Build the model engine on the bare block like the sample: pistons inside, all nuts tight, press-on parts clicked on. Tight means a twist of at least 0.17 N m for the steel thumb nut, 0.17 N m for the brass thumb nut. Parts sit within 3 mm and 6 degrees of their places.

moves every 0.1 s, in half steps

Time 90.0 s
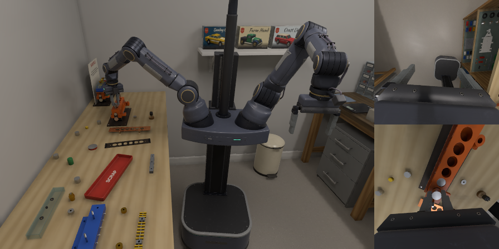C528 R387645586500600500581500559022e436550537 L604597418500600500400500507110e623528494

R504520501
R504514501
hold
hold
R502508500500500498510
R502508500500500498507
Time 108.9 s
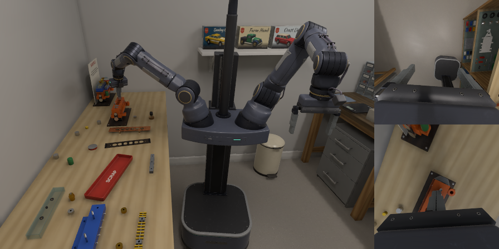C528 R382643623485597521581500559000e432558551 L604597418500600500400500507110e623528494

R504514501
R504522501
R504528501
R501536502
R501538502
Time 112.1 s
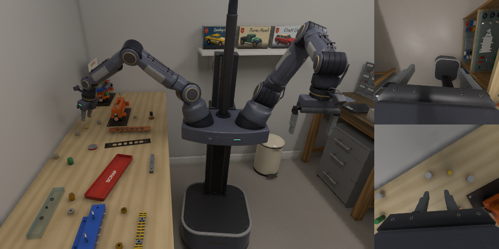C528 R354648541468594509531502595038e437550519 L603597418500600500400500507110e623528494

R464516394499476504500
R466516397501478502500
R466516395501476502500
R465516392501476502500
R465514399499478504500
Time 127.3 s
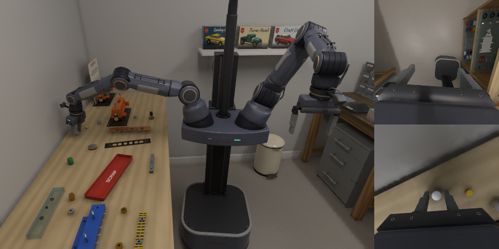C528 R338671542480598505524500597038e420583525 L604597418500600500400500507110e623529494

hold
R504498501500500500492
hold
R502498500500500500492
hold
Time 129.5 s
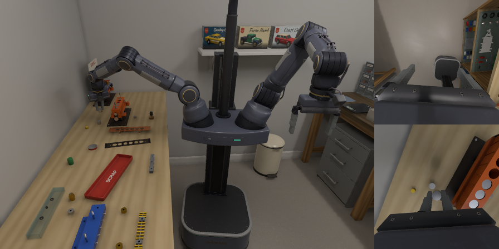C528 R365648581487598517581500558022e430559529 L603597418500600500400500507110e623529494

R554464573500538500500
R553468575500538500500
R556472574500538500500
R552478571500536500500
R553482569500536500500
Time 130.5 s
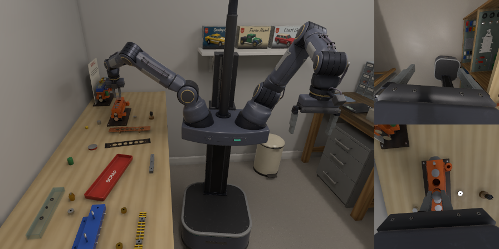C528 R385639608497598521599501511022e432556538 L604597418500600500400500507110e623529494

hold
R502500500500500500500
R502512500
R504526501
R504528501
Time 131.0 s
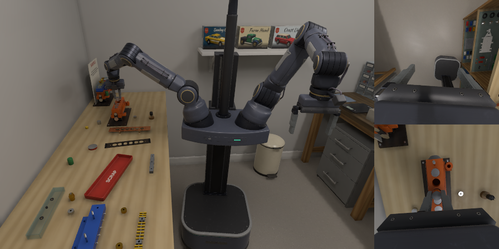C528 R385642608497598521599500511022e431557538 L604597418500600500400500507110e623529494

R501522502
R501518502
R502516500
hold
R502510500
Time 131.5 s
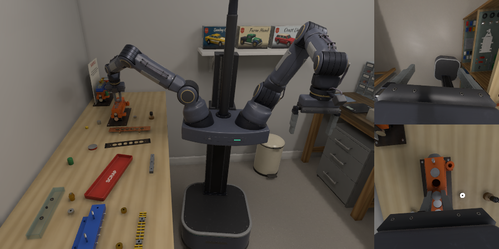C528 R385646608497598521599501511022e430559538 L604597418500600500400500507110e623529494

hold
hold
R502508500498500500510
R502508500498500500507
hold
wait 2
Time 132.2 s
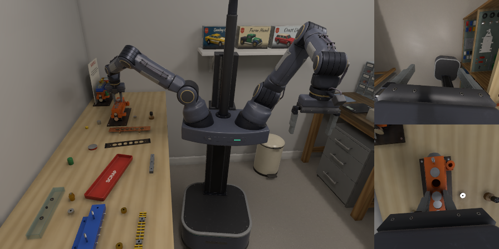C528 R385647608497598520599500511032e430559539 L603597418500600500400500507110e623529494

hold
R503492503502500500500
R503482505506500501500
R501474504508500502500
R501474504506500500500
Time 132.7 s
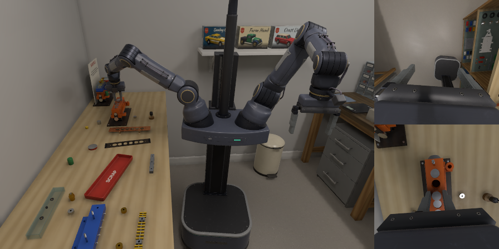C528 R385645609497597524599501511029e430558537 L603597418500600500400500507110e623529494

R501480504504500499500
hold
hold
R504498501500500500492
hold
hold
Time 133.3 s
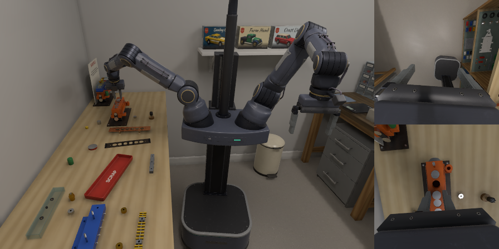C528 R385642609497597525599500511029e431557537 L603597418500600500400500507110e623529494

hold
R501500502500500500492
hold
R502498500500500500495
R502498500
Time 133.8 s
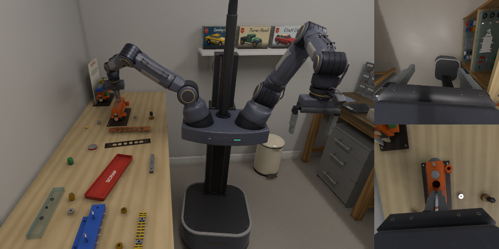C528 R385642609497597526599500511006e431557537 L603597418500600500400500507110e623529494

R502498500500500502497
hold
R503500503
R501510502e493510496
R502520500
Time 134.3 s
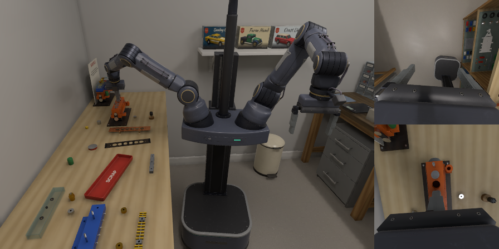C528 R385642609497597525599501511000e430558536 L604597418500600500400500507110e623528494

R502526500
R502532500
R501540502
R501540502
R502530500
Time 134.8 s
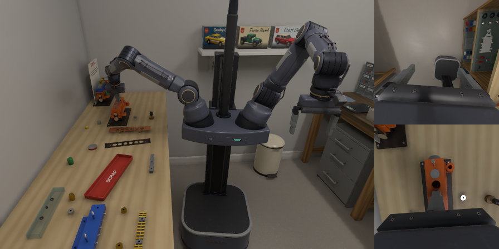C528 R385648609496597526599501511000e429560536 L604597418500600500400500507110e623528494

R502520500
hold
hold
R502510500
R502498500
R502490500
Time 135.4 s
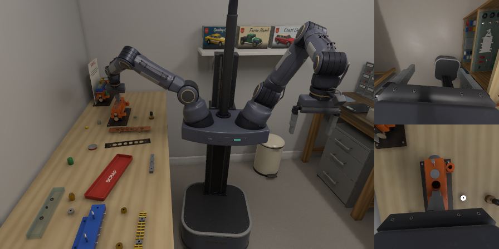C528 R385648609497597525599501511000e429560537 L603597418500600500400500507110e623529494

R500480498500500500538
R493472488498500500500
R478472472494500499500
R455484448486500499500
R440498427482500498500
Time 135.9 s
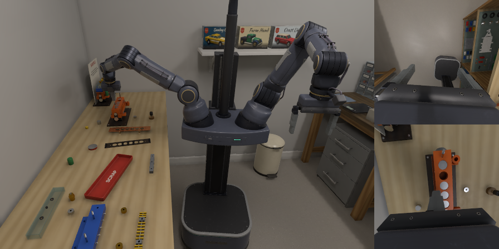C528 R378643601498598519599500511000e429559535 L604597418500600500400500507110e623528494

R433516420480502497500
R433534420480502499500
R440552427482500500500
R446560435484500500500
R459552451486500499500
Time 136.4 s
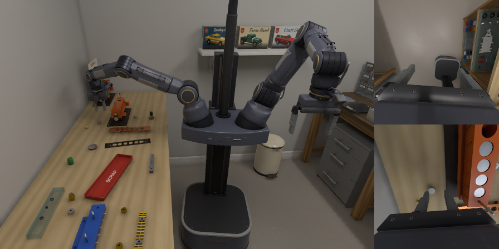C528 R362654581500600503599500510038e423571536 L603597418500600500400500507110e623528494

R471536466490500500500
R486518482
hold
hold
hold
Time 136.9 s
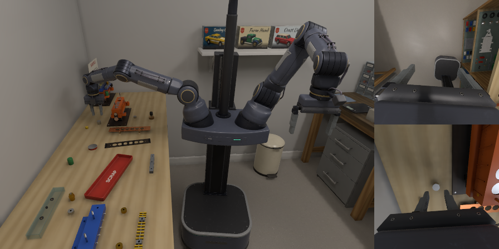C528 R359658578500600500599500510038e422576537 L604597418500600500400500507110e623528494

R501518502
R500536502
R500546502
R500544502
R501538502500500502500
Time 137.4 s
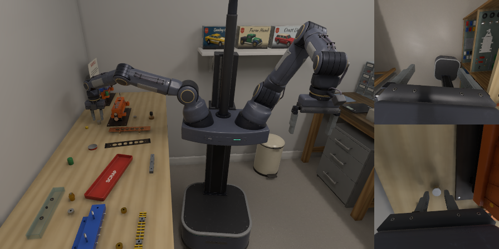C528 R358668578500600500599500510038e420581538 L603597418500600500400500507110e623528494

R501532502
R503516503
R501504502
R502498500
R502498500500500500492
hold
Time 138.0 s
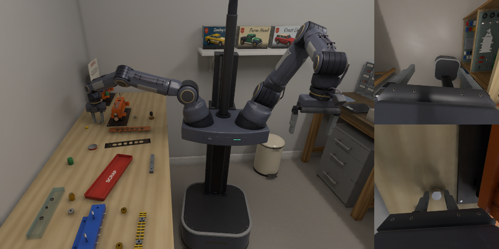C528 R358671578500600500599500510038e419583539 L604597418500600500400500507110e623528494

hold
hold
R502498500500500500492
hold
R502500500500500500492
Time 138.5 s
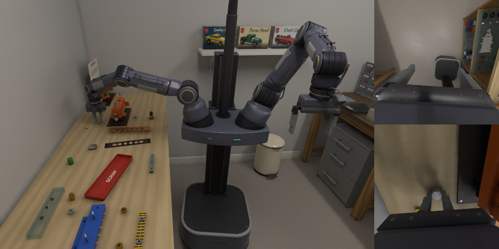C528 R358671578500600500599500510023e419583538 L603597418500600500400500507110e623528494

hold
R501500502500500500492
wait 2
R508476510
R517452521
R529430540
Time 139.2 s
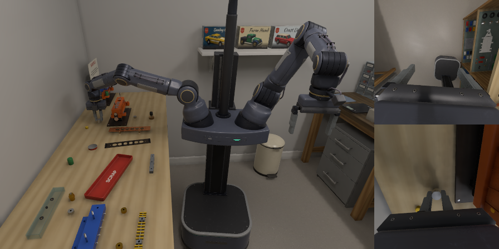C528 R359667580500600500599500510022e420580539 L603597418500600500400500507110e623528494

R542424556
R548420565
R548422565e519458521
R549428570e519464523
R554436573e517470529
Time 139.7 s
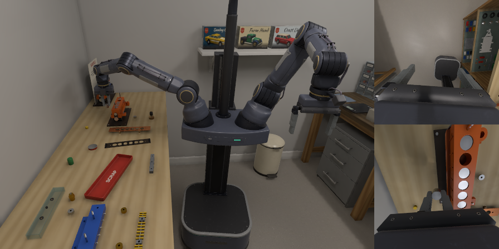C528 R369649594500600500599500510022e426567544 L604597418500600500400500507110e623528494

R556454580
R558470580
R551484570
R539490551
R520496526
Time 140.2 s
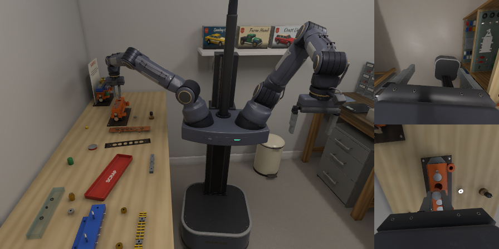C528 R383640613500600500599500510022e429564553 L604597419500600500400500507110e623529494

hold
hold
hold
R500512500
R500526500
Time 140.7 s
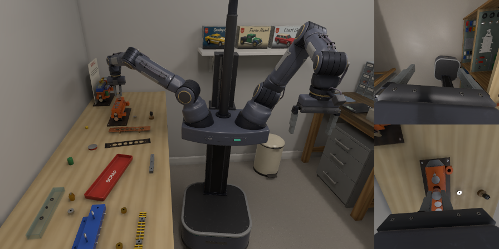C528 R384641615500600500599500510022e429564553 L604597418500600500400500507110e623529494

R502530500
R502524500
R502518500
R502516500
R502514500
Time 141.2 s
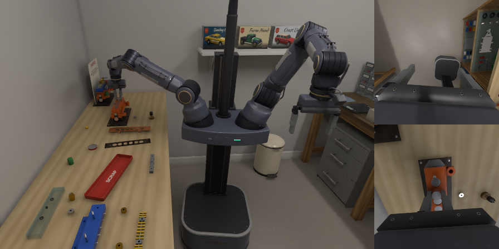C528 R384646615500600500599500510022e428567554 L604597418500600500400500507110e623528494

hold
R502510500
hold
R502510500498500500510
R502510500498500500507
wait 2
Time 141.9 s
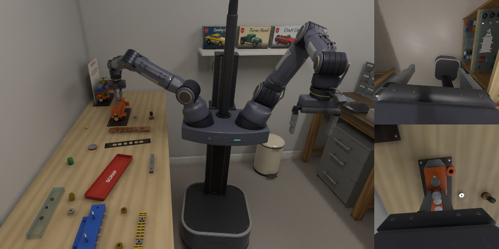C528 R384646615499600500599501510023e428567554 L604597418500600500400500507110e623529494

hold
hold
R502496500502500500500
R501490502508500502500
R503484505516500502500
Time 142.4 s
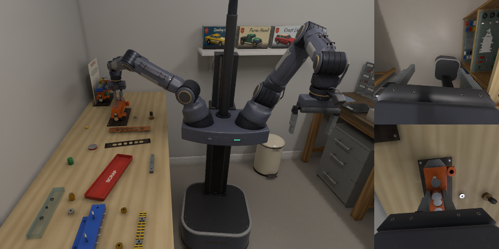C528 R384648615499600502599500510029e428567553 L603597419500600500400500507110e623529494

R502478507526500502500
R500476506530500503500
R501478504528500503500
R503484505520500501500
R501490504512500501500
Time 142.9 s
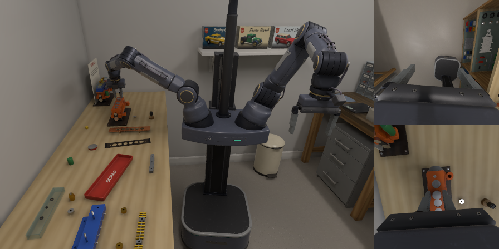C528 R384643616497597524599500510029e429561542 L604597418500600500400500507110e623529494

hold
hold
R502500500498500500492
hold
hold
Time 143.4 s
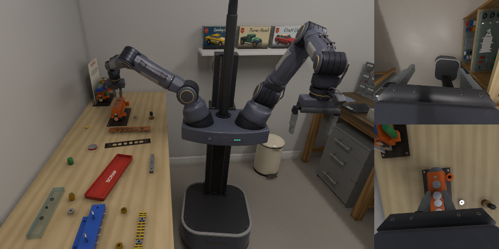C528 R384642617497597525599500510029e429561541 L603597418500600500400500507110e623529494

R504498501
hold
R502498500500500500492
R502498500
R502498500500500500495
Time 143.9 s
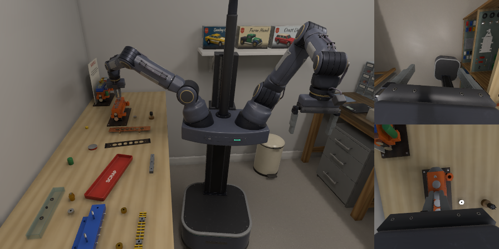C528 R384642616497597525599500510013e429561541 L603597418500600500400500507110e623529494

hold
R502498500500500500497
hold
hold
R501502502
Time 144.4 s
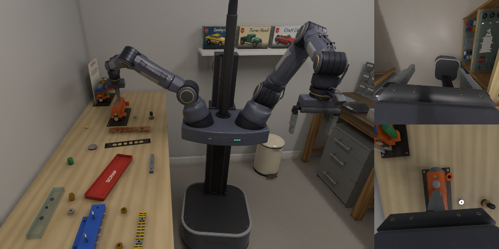C528 R384642616497597525599500510000e429561541 L603597418500600500400500507110e623529494

R501510502
R504520501
R504526501
R504532501500500500500
R503540503
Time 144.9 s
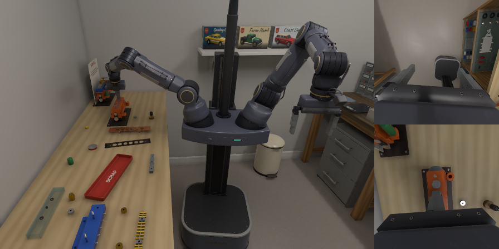C528 R384645616496597526599501510000e428562541 L604597418500600500400500507110e623528494

R503542503
R503534503
hold
R504520501
hold
R504518501
R504510501
R504498501
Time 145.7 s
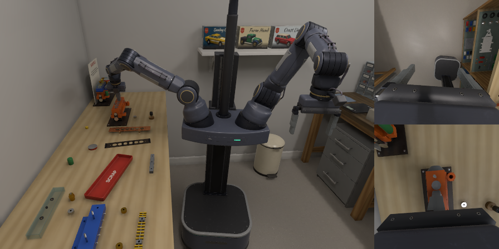C528 R384648616497597526599501511000e427563542 L604597418500600500400500507110e623529494

R504490501
R502480499500500500538
R499472481
R494470459498500500500
R491468430496500499500
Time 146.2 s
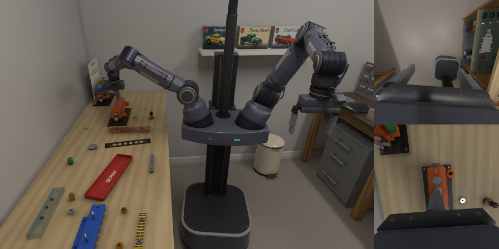C528 R383643612497597525599500510000e429560539 L604597418500600500400500507110e623529494

R485468410494500500500
R485468402494500500500
R484470399494500499500
R484476399494500499500e521478448
R484484397
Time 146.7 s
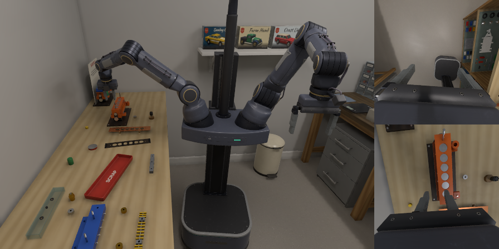C528 R379636587498598520599500510038e435552526 L604597418500600500400500507110e623529494

R485500395494500499500
R482512397494500500500
R482522397494500500500
R484522397494500500500
R485524395492500498500
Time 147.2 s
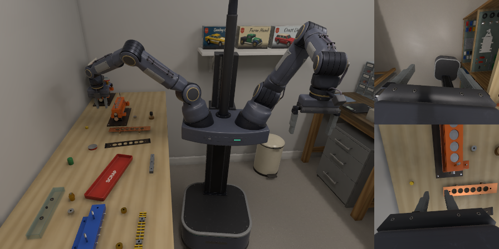C528 R374639559498599516599501510038e439550515 L603597418500600500400500507110e623528494

R484522397494500499500
R483524395494500500500
R482522397494500500500
R484522399494500500500
R483522395494500499500
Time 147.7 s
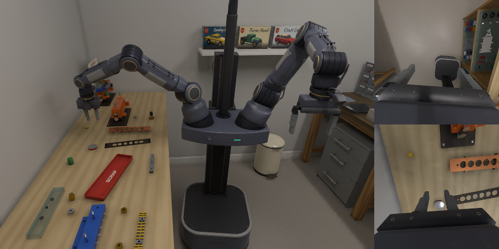C528 R370645531498599511599500510038e439554505 L604597418500600500400500507110e623528494

R484522397494500499500
R484522399494498500500
R484522397492498500500
R484522399494500500500
R484522399494500500500
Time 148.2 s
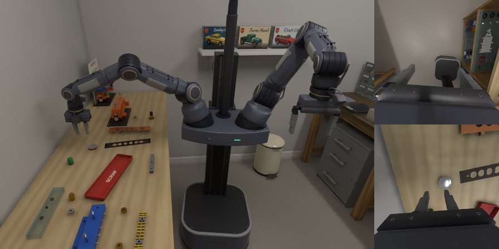C528 R365652504499600506599500511038e438563497 L604597418500600500400500507110e623528494

R484522397494500500500
R484520399494500500500
R483520401494500500500
R489516421
R493512447496500499500
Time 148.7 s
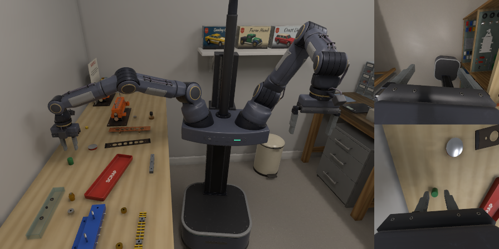C528 R361658478500600501599500511038e435575490 L603597418500600500400500507110e623528494

R496504474
hold
R502498500
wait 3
R501496502
hold
R501496502
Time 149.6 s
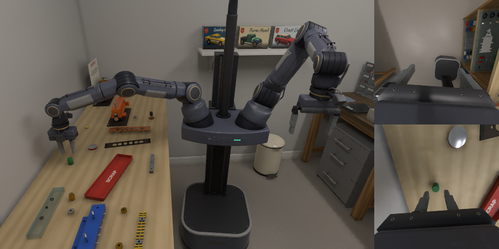C528 R360658474500600500599500511038e434578490 L604597418500600500400500507110e623528494

hold
hold
R500514502
R498532500500500502500
R498542500
R501542502e496528493
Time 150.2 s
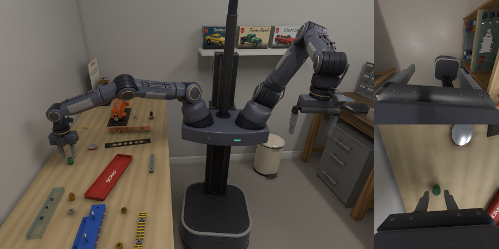C528 R359665474499600500599501511038e433582490 L603597418500600500400500507110e623528494

R501538502e496530491
R501532502
R501518502
hold
hold
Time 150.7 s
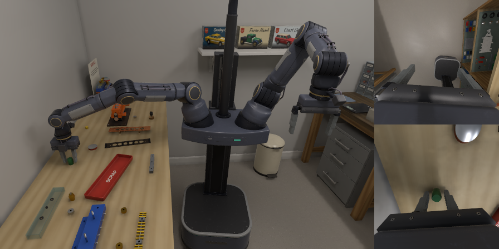C528 R359671474499600500599501511038e432586489 L603597418500600500400500507110e623528494

R502496500500500500491
hold
R501498502
hold
R501498502500500500491
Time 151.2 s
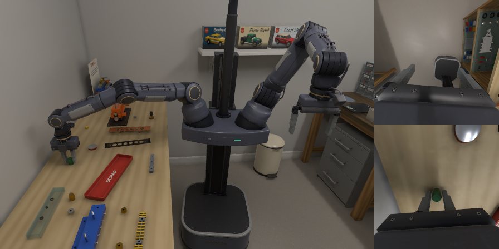C528 R359671474500600500599500511024e432586489 L604597418500600500400500507110e623528494

hold
R502496500500500500492
hold
R501498502500500500492
hold
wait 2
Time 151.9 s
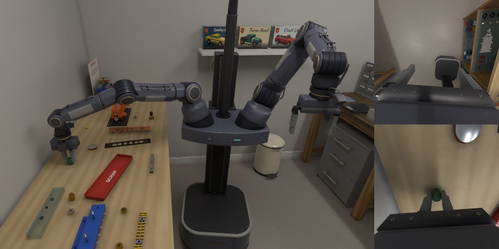C528 R359671474500600500599500511022e432587489 L604597418500600500400500507110e623528494

R509480515498496501500
R515466532498488501500
R525458564500476500500
R535466591502468499500
R542468605500462500500
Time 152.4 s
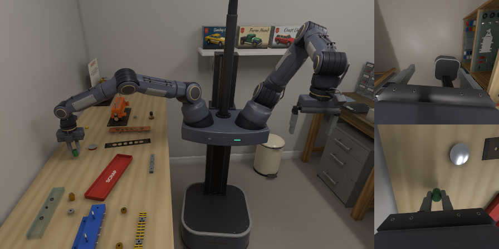C528 R364665486499600500597501526022e435573491 L604597418500600500400500507110e623528494

R542472605500462500500
R543470610500460500500
R541470609500460498500
R541470607500460498500
R541470607500460500500
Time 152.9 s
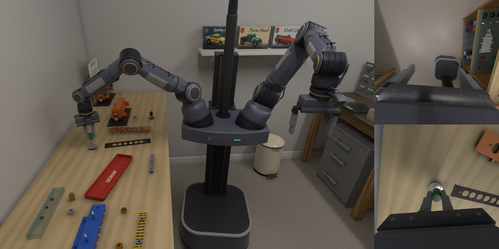C528 R373658511500600499584501555022e439555504 L604597418500600500400500507110e623528494

R541470607500462500500
R542470605500462500500
R540470605502462500500
R541470607502460499500
R541470607500460498500
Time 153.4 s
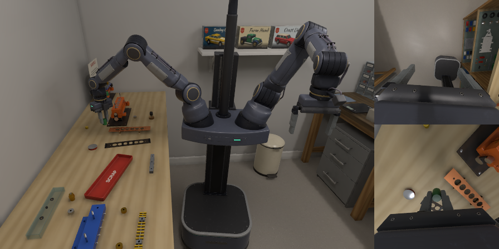C528 R383651539499600499559501580022e443544519 L604597418500600500400500507110e623528494

R540472605500462500500
R540472605500462500500
R541472607500460500500
R541474607500460500500
R539482600500462500500
